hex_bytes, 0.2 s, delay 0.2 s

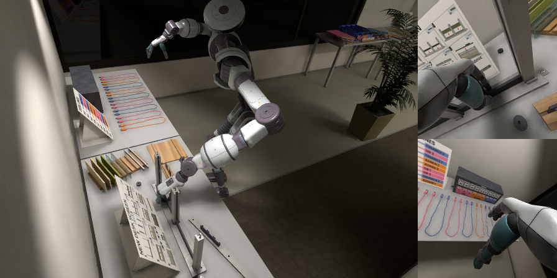R -348 799 2010, 0 100 0, -100 0 -5, 119, tips 21 -14 152, 30 130 154, 6 130 155. L -135 1109 842, -2 100 0, 88 1 48, 12, tips 21 -42 153, 30 -74 155, 6 -74 154. Base. Camera 1150, 5 63 78, 100 -8 0

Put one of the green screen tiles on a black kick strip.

80080080080080080000080080080080080080080080080082B7E066080A80A7F2E4A800800800800800800800800800800800800
